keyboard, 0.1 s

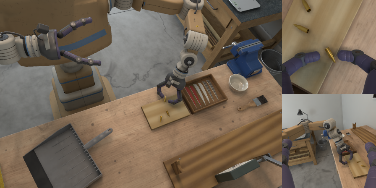R -99 487 431, 96 7 27, 25 20 -95, 126, tips 0 -74 146, 0 74 147. L 205 844 420, -24 89 -39, -78 7 62, 27, tips 0 22 130, 0 -22 131. Camera 868, 9 88 46, 99 -11 0

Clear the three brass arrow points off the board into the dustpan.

L> f1 x6 thumb 0 -1 0 index 0 2 0
